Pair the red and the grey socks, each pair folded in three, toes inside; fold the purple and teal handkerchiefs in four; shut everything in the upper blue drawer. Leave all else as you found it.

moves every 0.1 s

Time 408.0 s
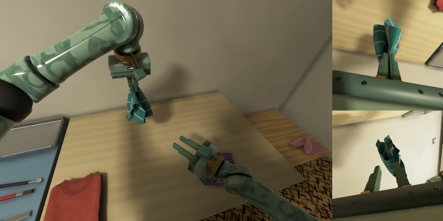C541 R512608328424503565435500424031e605605242 L474571355494597525403500475002e421544304 E500542

hold
L500499499
hold
hold
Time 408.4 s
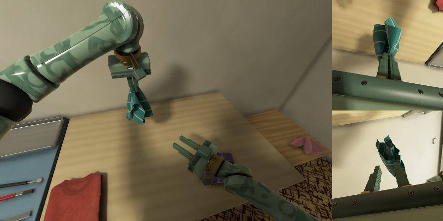C541 R512608328424503565435500424031e605605242 L474571355494597525403500476002e421544304 E500542

hold
hold
hold
hold
hold
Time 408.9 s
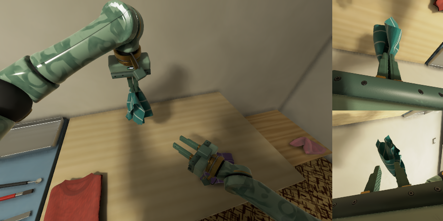C541 R512608328424503565435500424031e605605242 L474571355494597525403500476002e421544304 E500542

R492497503501497501500
R485494506502493503497
R483493508502492503500
R484494507502492503500
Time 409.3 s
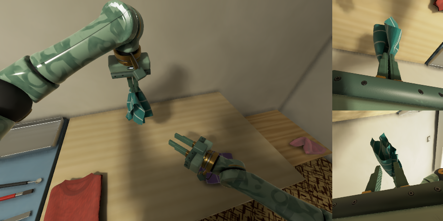C541 R506607330419499559441499419028e606601252 L474571355494597525403500475002e421544304 E500542

R484493506502492503500
R484493507502492503500
R483493507501492503500
R483493507502492503500
